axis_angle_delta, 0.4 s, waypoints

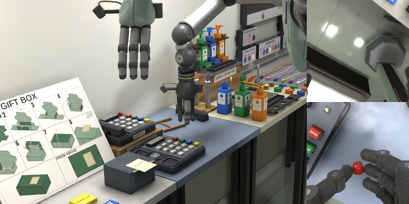R 450 -271 92, 0 0 -100, 19 -98 0, 14, tips 0 -16 145, 23 13 146, 0 16 147, -23 13 146. L 479 411 472, 0 0 -100, 0 -100 0, 126, tips 0 76 145, 23 -74 147, 0 -74 147, -23 -74 147. Base. Camera 262 1490 743, 16 -94 -31, -99 -16 -3

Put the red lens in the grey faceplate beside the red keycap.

right position: 6.8 5.1 -0.6; rotation: 0.01 -0.01 1.00 14.6; gripper: 0.0; thumb: 0.0 0.2 -0.1; index: 0.0 0.0 0.0; middle: 0.0 -0.3 -0.1; ring: 0.0 0.0 0.0
left position: 0.1 0.1 -0.1
base: 0.0 0.0 0.0
